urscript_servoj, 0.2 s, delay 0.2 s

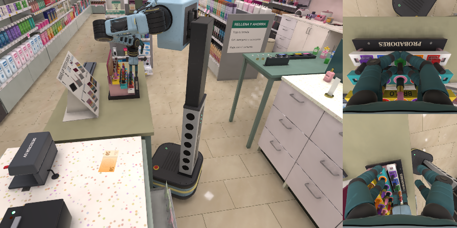R joints 103 46 -120 117 89 -68 -131, 408 -165 1115, 0 0 -100, -94 -34 0, 69, tips 18 -43 131, 19 42 131, -19 42 131, -19 -42 131. L joints 80 12 -114 102 70 -69 36, 348 -4 1007, 5 4 -100, -48 87 1, 0, tips 18 7 131, 19 -6 131, -19 -12 131, -19 14 131. Torso joints 928. Base. Camera -334 1146 1610, 26 -77 -58, -94 -34 3
servoj([1.8052, 0.8040, -2.0899, 2.0465, 1.5510, -1.1870, -2.2815]) # right
rq_move(97) # right
set_thumb([0.018, -0.043, 0.131]) # right
set_index([0.019, 0.042, 0.131]) # right
set_middle([-0.019, 0.042, 0.131]) # right
set_ring([-0.019, -0.042, 0.131]) # right
servoj([1.3886, 0.2057, -1.9967, 1.7839, 1.2274, -1.2094, 0.6305]) # left
rq_move(255) # left
set_thumb([0.018, 0.007, 0.131]) # left
set_index([0.019, -0.006, 0.131]) # left
set_middle([-0.019, -0.012, 0.131]) # left
set_ring([-0.019, 0.014, 0.131]) # left
set_torso([0.928])
set_base([0.000, 0.000, 0.0000])

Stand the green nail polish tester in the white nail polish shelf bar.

rq_move(96) # right
set_index([0.019, 0.043, 0.131]) # right
set_middle([-0.019, 0.043, 0.131]) # right
set_ring([-0.019, -0.043, 0.131]) # right
servoj([1.3822, 0.2071, -2.0013, 1.7782, 1.2205, -1.2034, 0.6286]) # left
set_thumb([0.018, 0.006, 0.130]) # left
set_index([0.019, -0.002, 0.128]) # left
set_middle([-0.019, -0.008, 0.129]) # left
set_ring([-0.019, 0.010, 0.129]) # left
set_base([0.000, 0.000, 0.0001])
